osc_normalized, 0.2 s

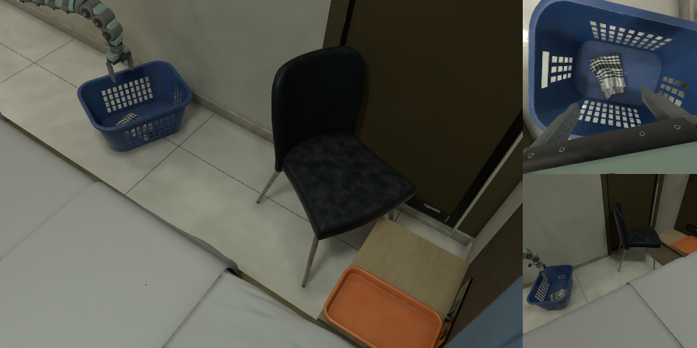R 491 234 391, 0 1 -100, 2 100 1, 110. Base. Camera 2032 -986 1937, -31 55 -78, 84 55 5

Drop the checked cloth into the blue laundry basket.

[0.008, 0.000, 0.083, 0.000, 0.000, 0.000, -1.00, 0.000, 0.000, 0.000]
